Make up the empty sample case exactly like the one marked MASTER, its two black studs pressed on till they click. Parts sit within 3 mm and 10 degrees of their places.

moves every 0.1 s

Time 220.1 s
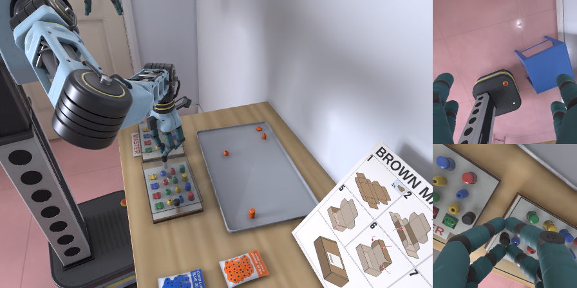C540 R472645414500600500574500432000t519494632i519507632m481508632r481494632e460565343 L389604582500600500600500507112t519566631i519434631m481434631r481566631e321565553

R499501500
Rt500505498i500492497m500494497r500506497
Rt500505498
hold
R500502499i500493497m500494498
R500506499
R500509499t500504498i500494497
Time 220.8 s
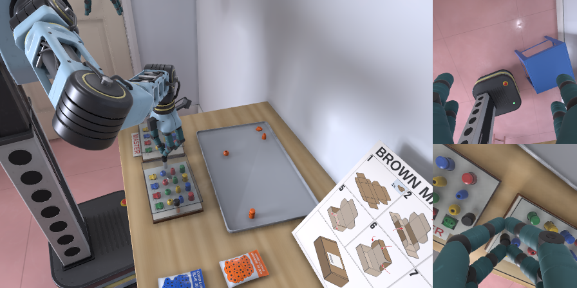C540 R472646414500600500574500432000t519494632i519506632m481508631r481496631e460565343 L389604582500600500600500507112t519566631i519434631m481434631r481566631e321565553

R499510499m500495498
R499510499
R499510499i500494497r500505498
R500510499t500503498
R501509498r500504499
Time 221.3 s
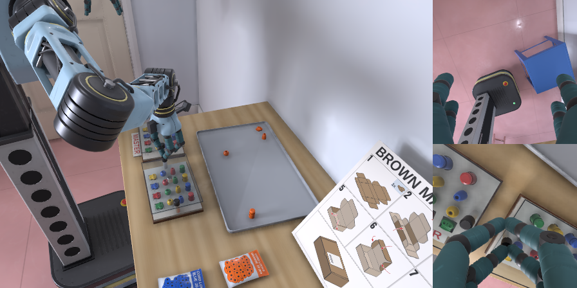C540 R472648414500600500574500433000t519494631i519506632m481509631r481497630e460567343 L389604583500600500600500507112t519566631i519434631m481434631r481566631e321565553

R501507497
R501502497i500495498m500494498r500502500
R501499497
R501497498t500503499
R500496498i500496497r500502499
